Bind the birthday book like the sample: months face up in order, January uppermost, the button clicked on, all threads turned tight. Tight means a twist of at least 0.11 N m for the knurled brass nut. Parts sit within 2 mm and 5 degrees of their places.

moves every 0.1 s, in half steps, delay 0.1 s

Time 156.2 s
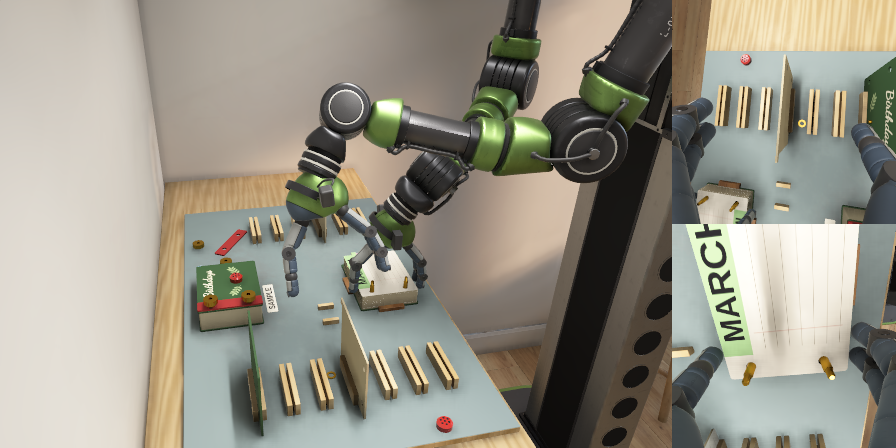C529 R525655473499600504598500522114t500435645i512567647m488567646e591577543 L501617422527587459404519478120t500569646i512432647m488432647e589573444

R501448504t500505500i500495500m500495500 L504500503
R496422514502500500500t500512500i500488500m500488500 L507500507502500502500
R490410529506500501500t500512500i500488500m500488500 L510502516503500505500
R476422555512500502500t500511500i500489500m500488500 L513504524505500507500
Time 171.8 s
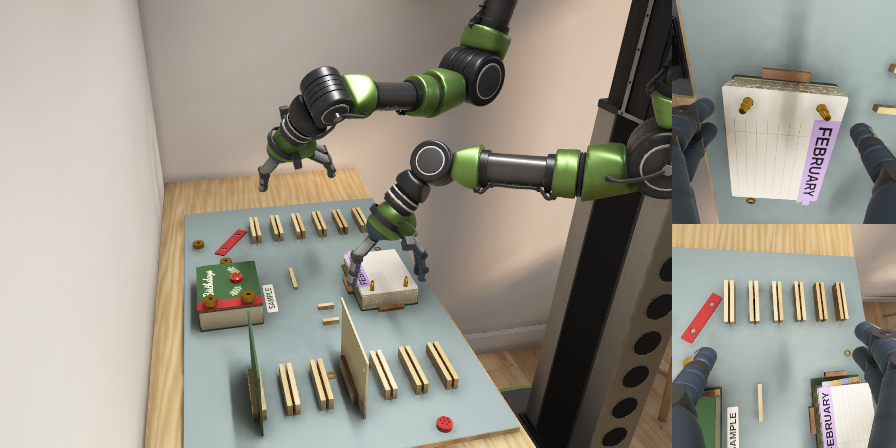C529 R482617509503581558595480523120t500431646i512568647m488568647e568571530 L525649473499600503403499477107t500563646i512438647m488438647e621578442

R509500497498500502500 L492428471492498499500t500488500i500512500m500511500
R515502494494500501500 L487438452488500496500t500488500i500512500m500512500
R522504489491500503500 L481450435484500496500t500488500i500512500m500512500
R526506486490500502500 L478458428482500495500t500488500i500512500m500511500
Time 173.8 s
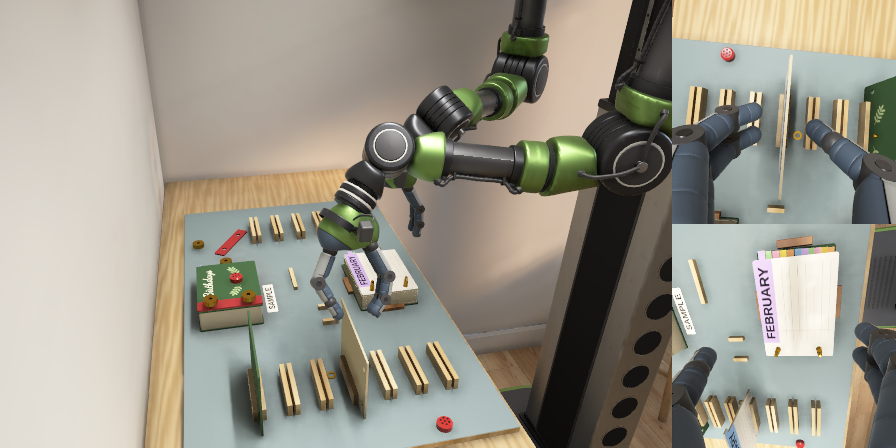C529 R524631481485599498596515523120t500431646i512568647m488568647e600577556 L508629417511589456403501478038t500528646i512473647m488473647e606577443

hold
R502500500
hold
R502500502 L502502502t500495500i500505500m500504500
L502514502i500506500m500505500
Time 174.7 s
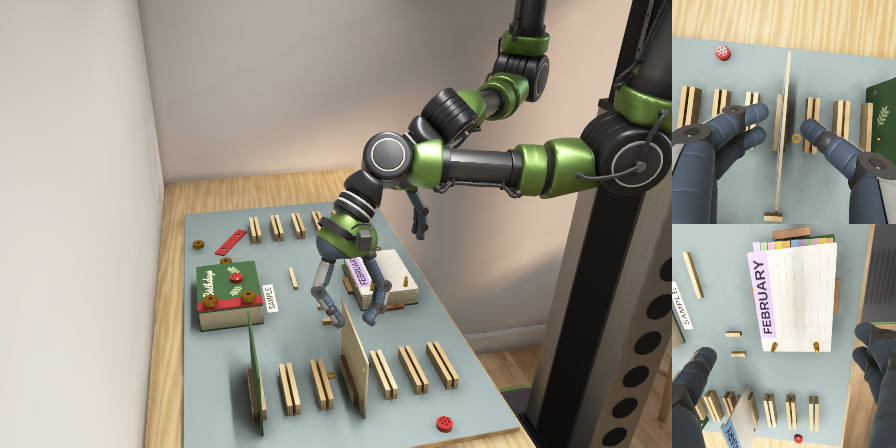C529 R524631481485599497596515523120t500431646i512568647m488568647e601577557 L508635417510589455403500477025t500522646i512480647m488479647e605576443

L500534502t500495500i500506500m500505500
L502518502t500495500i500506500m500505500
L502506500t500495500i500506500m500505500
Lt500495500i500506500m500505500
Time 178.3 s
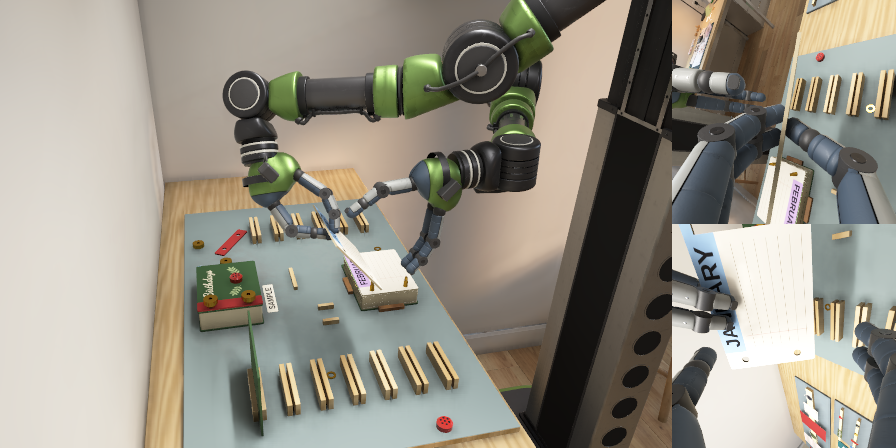C529 R517610435430566473567574508120t500431646i512568647m488568647e591576534 L498609441575555465435569470000t500508645i512494647m488493646e551546454

R490494488 L504496503500500500500
hold
hold
hold
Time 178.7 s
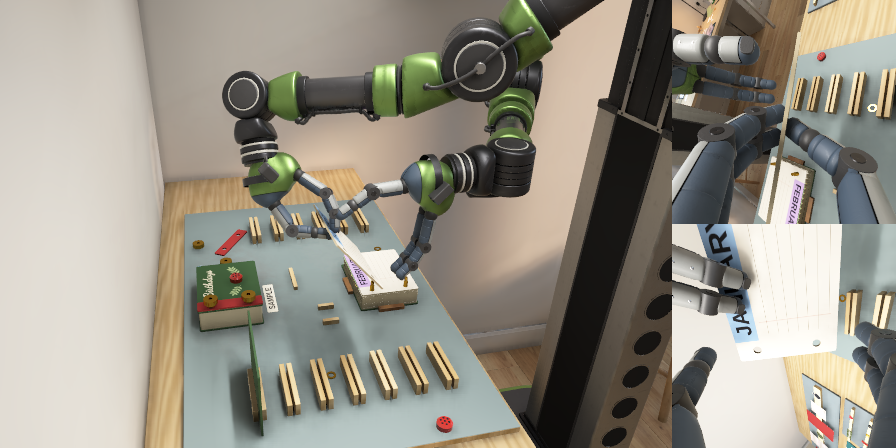C529 R515609433430565472566575507120t500431646i512568647m488568647e590576532 L498609442575555465435570470000t500508645i512494647m488493646e551546454

R490510497506500503500
R479522491511502506500
R473528488
R473526490
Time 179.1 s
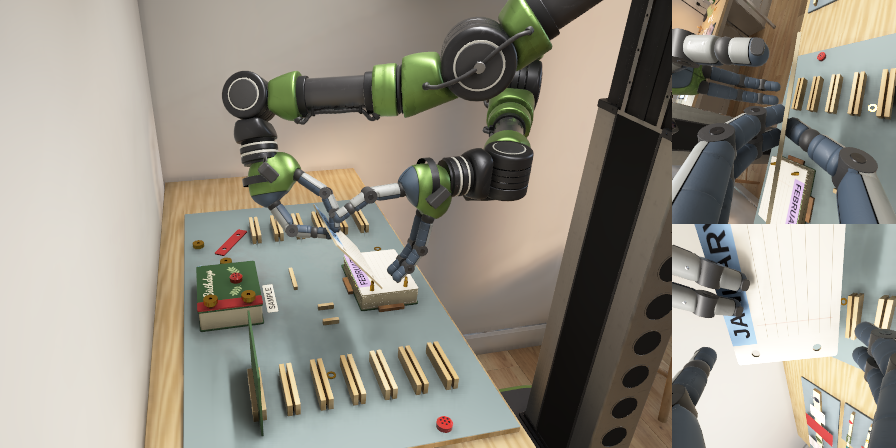C529 R513612432428565475565575510120t500431646i512568647m488568647e589575528 L498609442575555465435570470000t500508645i512494647m488493646e551546454

R481518493
R488510496t500504500i500496500m500496500
Rt500511500i500489500m500489500
R500500500t500504501i500497501m500497501
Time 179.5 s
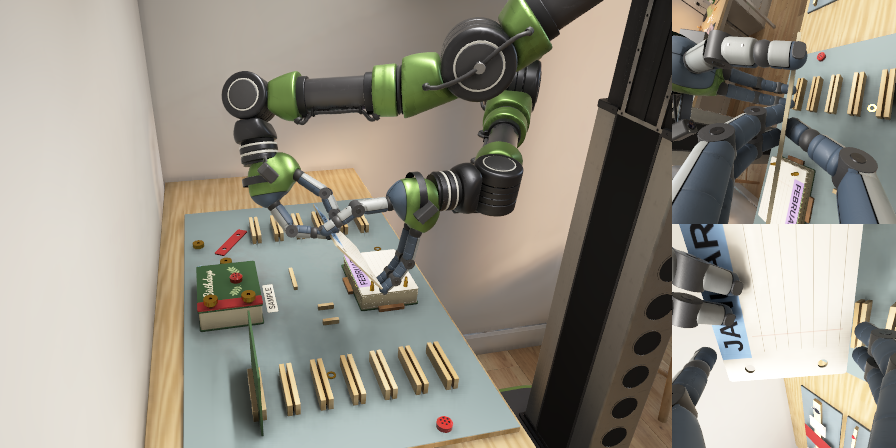C529 R509615430428565476565576510116t500433646i512566647m488566647e588574526 L498609442575555465435570470000t500508645i512494647m488493646e551546454

Rt500501500i500499500m500499500
Rt500503501i500497501m500497501
Rt500511501i500491501m500491501
Rt500517501i500487501m500486501
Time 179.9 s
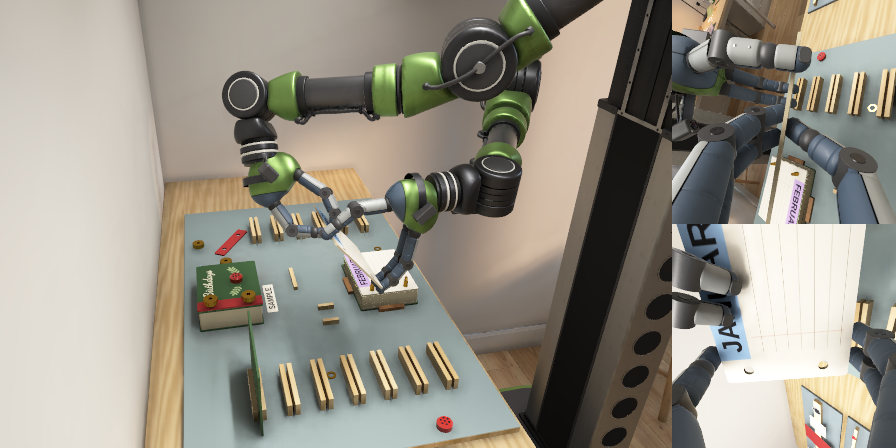C529 R509615430428565476565576510107t500438646i512562647m488561647e588574526 L498609442575555465435570470000t500508645i512494647m488493646e551546454

Rt500516501i500487501
Rt500516501i500487501m500487501
R502498502
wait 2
L502498500t500491496i500509496m500507497
Lt500501500i500501500m500501500
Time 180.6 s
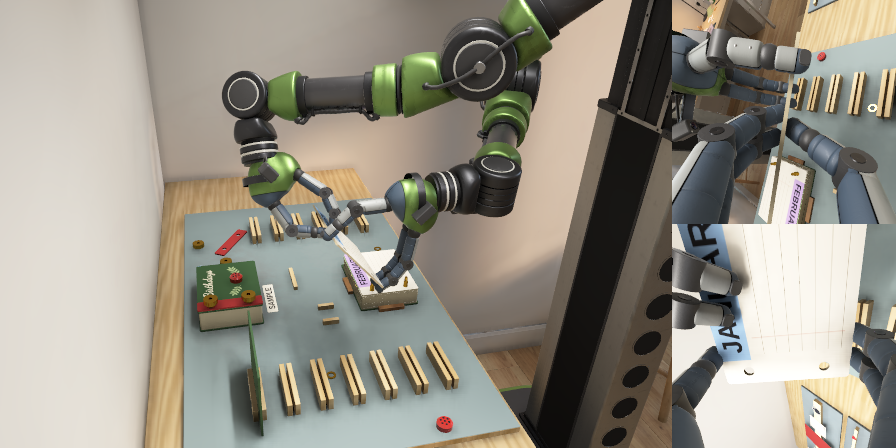C529 R509615430428565476565576510104t500440646i512561647m488561647e588574526 L498609442576555465435570470000t500508645i512494647m488493646e551546454

Lt500502500i500499500m500498500
R504500501 L502496500t500502500i500497500m500497500
R510508503 L498492500t500503500i500496500m500496500
R518516505 L492486499t500507500i500491499m500493500
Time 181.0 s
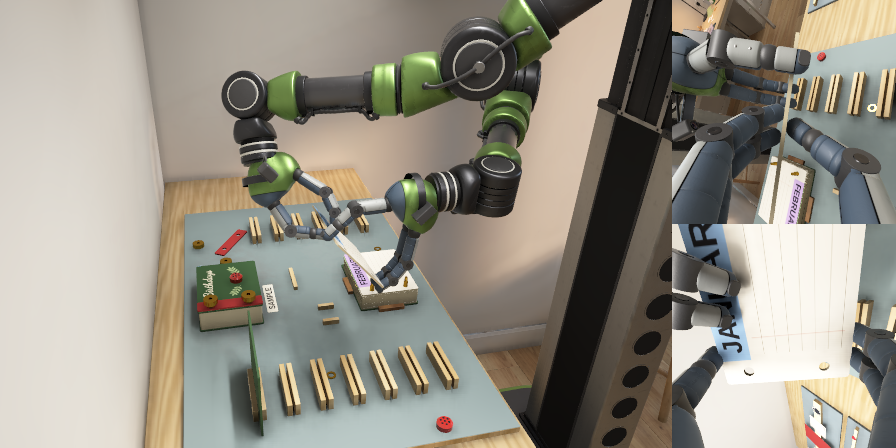C529 R509615431428565476565576510104t500440646i512561647m488561647e588574526 L497609442576555465435570470003t500511645i512491648m488490646e550546454

R522524513503500496500 L488482498t500506500m500495500
R525526524503500490500 L486482496t500504500i500495499m500496500
R522526544507500479500 L482488487499500508500t500501500i500498500
R519522560511500469500 L475496476500502516500
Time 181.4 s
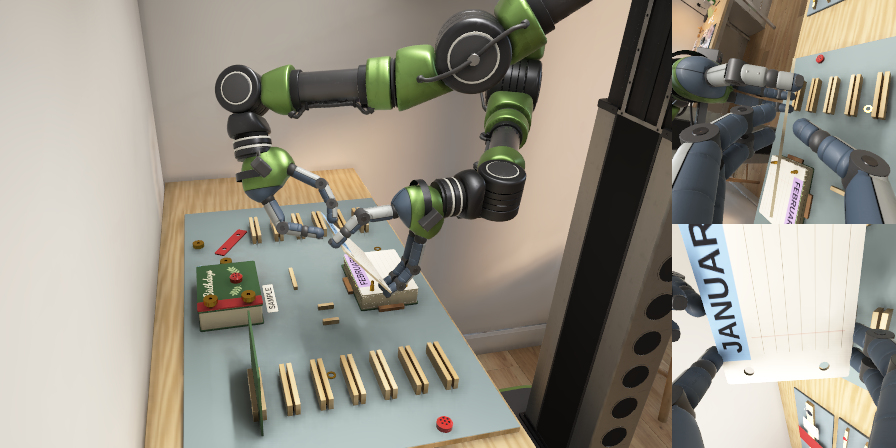C529 R513620434432569478569572512104t500440646i512561647m488561647e589575529 L494606441575556465434569470015t500517645i512484647m488485646e548543453

R516520569514500464500 L469514461498504528500
R515520573514498462500 L467528451497506536500
R515522573514498462500 L466538442496506542500
R518524571514498462500 L465540438495506544500
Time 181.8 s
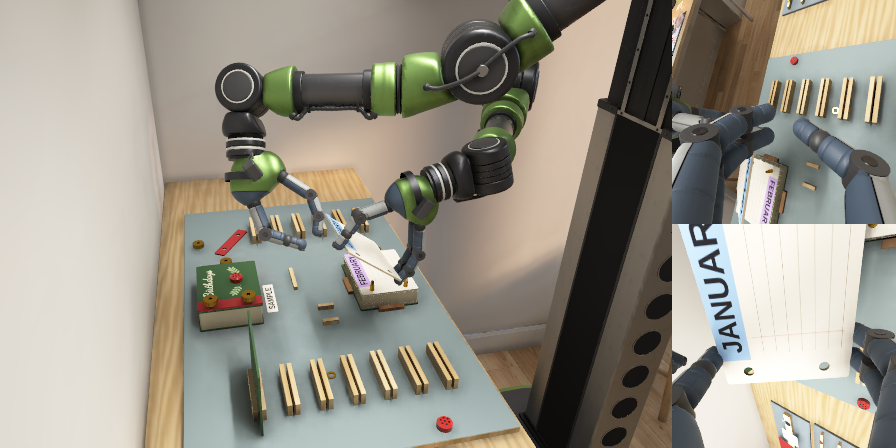C529 R516625447450585483583553517104t500440646i512561647m488560647e591577539 L488610433562569462421554471015t500517645i512484647m488485646e553549450

R520530572514500462500 L465542438495508544500
R520538570514500462500 L465542438495508544500
R520546570514500462500 L464544440495508544500
R522552568514500460500 L464542440495508544500
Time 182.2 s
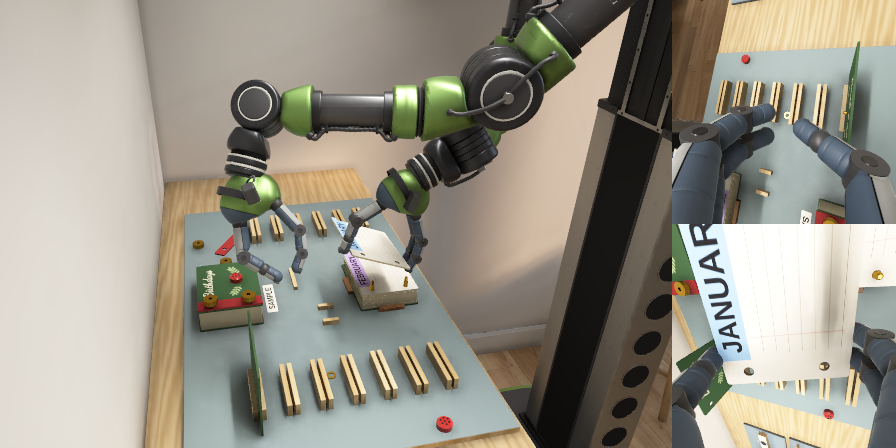C529 R520631459471595490593530521104t500440646i512561647m488560647e593578545 L480618422540582459409531473015t500517645i512484647m488485646e560556445

R522558568516500460500 L464542440495506544500
R523558564514498462500 L466542442495506544500
R518550553513498470500 L471534451497506536500
R514536539509500477500 L481526465496506528500
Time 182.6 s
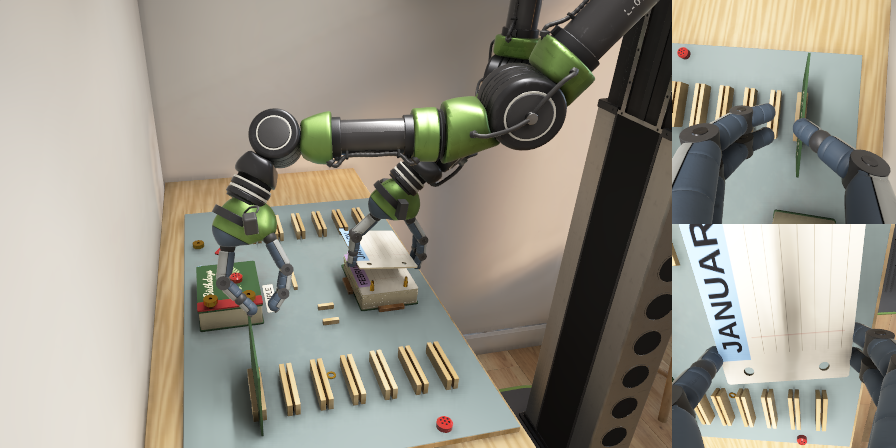C529 R524642471494600498597506523104t500440646i512561647m488560647e594578547 L473626412517588456403507476015t500517645i512484647m488485646e566561442

R509520522 L489514480498504516500
R504508511
hold
R502498502500500500500
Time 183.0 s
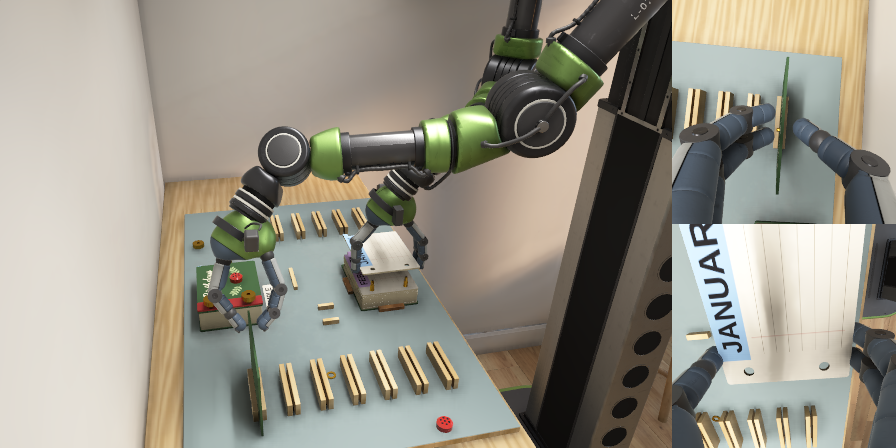C529 R525645474500600500597500523104t500440646i512561647m488560647e593578547 L471628409510589455402500478015t500517645i512484647m488485646e568562441

R502498500
R502500500 L504500501
R502506498502500500500 L504512499
R504512499506500503500 L504528499
R504520499 L502542498
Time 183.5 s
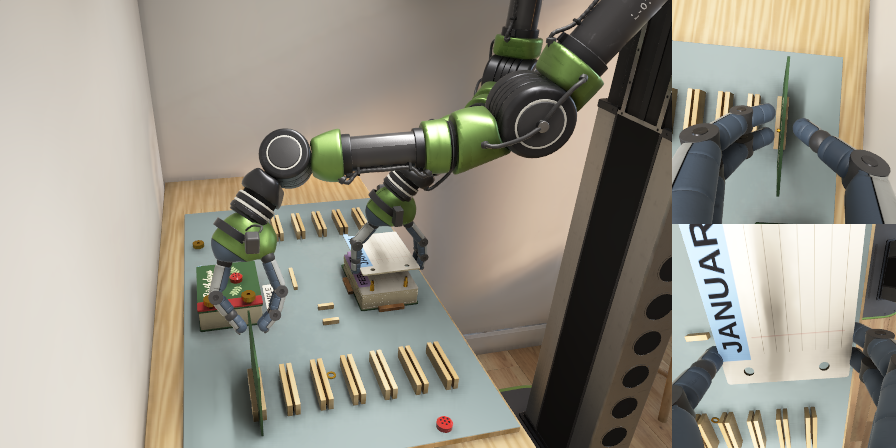C529 R526646473500600501597500523104t500440646i512561647m488560647e593578546 L471630409510589455402500478015t500517645i512484647m488485646e568562441

R502524500 L502550500t500496500i500505500m500504500
R500526500500500500500 L502544500
R500524500 L504534503t500495500i500505500m500505500
R502524500 L502518502t500495500i500506500m500505500
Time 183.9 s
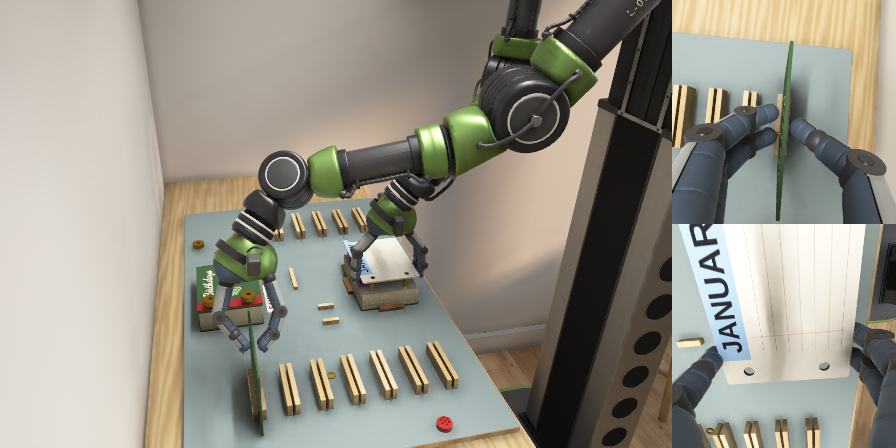C529 R525650473499600503597500523104t500440646i512561647m488560647e592578545 L471638409510589455403500478007t500513645i512488647m488488646e564559441

R502524500t500512502i500490502m500490502 Lt500495500i500506500m500505500
R504518503t500504501i500497501m500497501 Lt500495500i500506500m500505500
Rt500499500i500501500m500501500 Lt500500501i500502499m500505500
R502502500t500498500i500502500m500502500 Lt500495498i500504498m500503499
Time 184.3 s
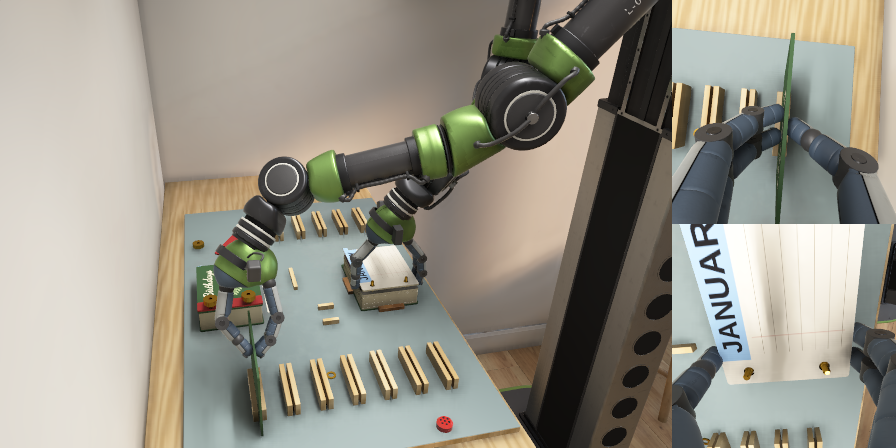C529 R526654473499600502597500523106t500438646i512562647m488562647e592578545 L471640409510589455403500478000t500510646i512492647m488492647e564559441

R502498500t500497500i500503500m500503500 L504498501t500489494i500508495m500507496
R500484500t500496500i500504500m500504500 L502490500t500484491i500512494m500510494
R502468500t500494500i500505500m500505500 L502480500t500486493i500511495
R502448500i500503500m500503500 L502466500i500512495m500511495
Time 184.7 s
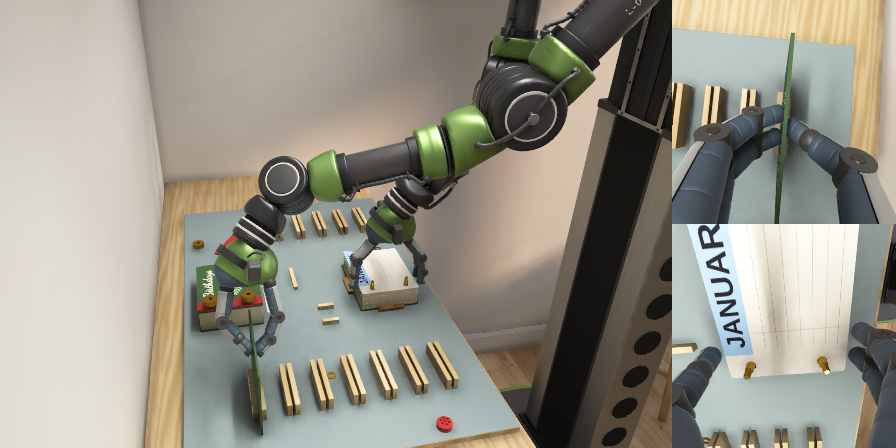C529 R525651473499600502597500523116t500434646i512567647m488566647e592578545 L471638409510589455402500478000t500508645i512493646m488493646e565560441

R502438500t500496500i500503500m500503500 L504452501
R498438498497500508500t500497500i500502500m500502500 L501428506
R497446495493500517500 L501408510
R495448491488500527500m500501500 L497392522
